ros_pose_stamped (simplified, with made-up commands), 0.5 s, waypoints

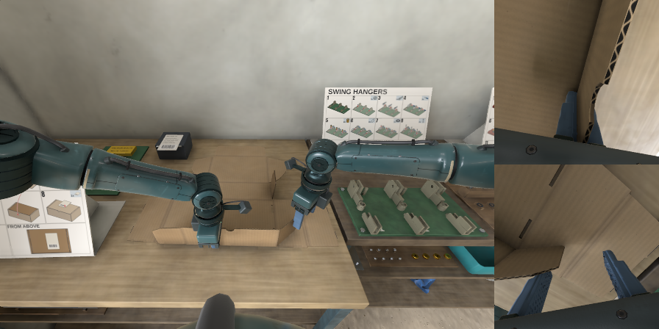R 445 -213 63, -1 1 -100, 65 -76 -2, 65. L 422 41 15, 1 0 -100, -99 14 -1, 3. Base. Camera 113 -10 538, 77 -9 -63, -12 -99 0
right_pose: {position: {x: 0.4452, y: -0.2126, z: 0.0626}, orientation: {x: -0.937, y: -0.348, z: 0.002, w: 0.008}}
right_gripper: {position: 0.0652}
left_pose: {position: {x: 0.4224, y: 0.0410, z: 0.0154}, orientation: {x: -0.657, y: 0.754, z: -0.004, w: 0.006}}
left_gripper: {position: 0.0026}
base: {forward: 0.0000, left: 0.0000, turn_left: 0.000}

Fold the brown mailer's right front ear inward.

right_pose: {position: {x: 0.4854, y: -0.1225, z: 0.0631}, orientation: {x: -0.860, y: -0.510, z: -0.002, w: 0.004}}
right_gripper: {position: 0.0650}
left_pose: {position: {x: 0.4187, y: 0.0421, z: 0.0066}, orientation: {x: -0.657, y: 0.754, z: 0.003, w: 0.001}}
left_gripper: {position: 0.0000}
base: {forward: -0.0004, left: 0.0002, turn_left: 0.000}
